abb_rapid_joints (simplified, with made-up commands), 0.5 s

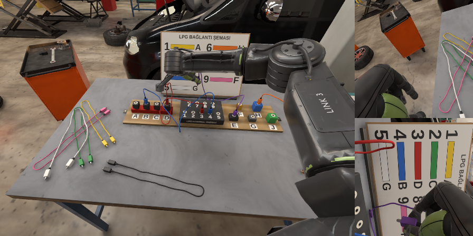R joints 101 28 -111 77 46 -82 41, 646 -288 1000, 0 -72 -69, 100 0 0, 1, tips 16 36 124, 16 59 126, 7 45 62, -10 43 56, -22 42 51. L joints 104 81 -93 106 79 -64 41, 492 397 1036, 3 -16 -99, -98 -18 0, 12, tips 15 -28 124, 15 -66 126, 6 -43 74, -10 -40 66, -21 -39 60. Torso joints 404. Base. Head -18 45. Camera 101 -23 1375, 67 -22 -71, -30 -95 0
T_ROB_R: MoveAbsJ [101.0,27.9,-111.5,77.3,45.8,-82.3,41.4], v10, fine, tool0;
T_ROB_R: g_MoveTo 0.8;
T_ROB_R: Set_thumb [15.6,36.3,124.5];
T_ROB_R: Set_index [15.5,59.1,125.7];
T_ROB_R: Set_middle [6.7,45.2,62.3];
T_ROB_R: Set_ring [-10.2,42.6,55.6];
T_ROB_R: Set_little [-21.9,42.0,50.9];
T_ROB_L: MoveAbsJ [103.9,80.9,-93.3,106.0,79.3,-64.5,41.3], v10, fine, tool0;
T_ROB_L: g_MoveTo 11.6;
T_ROB_L: Set_thumb [14.7,-28.2,124.4];
T_ROB_L: Set_index [15.5,-66.3,125.9];
T_ROB_L: Set_middle [6.5,-43.3,74.2];
T_ROB_L: Set_ring [-9.6,-39.7,66.2];
T_ROB_L: Set_little [-20.9,-38.9,59.7];
Set_torso [404.3];
Set_base [0.0,0.0,0.0];
Set_head [-17.8,45.3];

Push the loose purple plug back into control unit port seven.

T_ROB_R: MoveAbsJ [97.1,24.0,-114.6,74.2,43.2,-81.4,45.0], v100, fine, tool0;
T_ROB_R: g_MoveTo 0.0;
T_ROB_R: Set_thumb [17.6,51.6,119.4];
T_ROB_R: Set_index [18.8,43.0,119.7];
T_ROB_R: Set_ring [-10.5,43.0,55.5];
T_ROB_R: Set_little [-21.5,42.0,50.9];
T_ROB_L: MoveAbsJ [103.9,80.8,-93.3,106.1,79.2,-64.4,41.5], v10, fine, tool0;
T_ROB_L: g_MoveTo 11.7;
T_ROB_L: Set_thumb [14.6,-27.8,124.4];
T_ROB_L: Set_index [15.2,-66.4,125.9];
T_ROB_L: Set_middle [6.4,-43.4,74.4];
T_ROB_L: Set_ring [-9.6,-39.8,66.2];
T_ROB_L: Set_little [-20.7,-38.8,59.7];
Set_base [0.0,0.1,0.0];
Set_head [-17.7,45.3];
